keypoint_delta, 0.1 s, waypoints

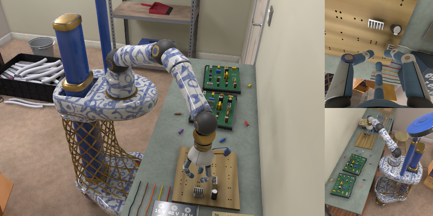R 136 845 702, -1 100 1, -45 0 -89, 29, tips 0 -22 146, 20 11 147, -20 11 147. Base. Camera 940, 0 61 79, 100 0 0

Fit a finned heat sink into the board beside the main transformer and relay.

R492511476503501491497500504t500500500i500500500m500500500 B500501500
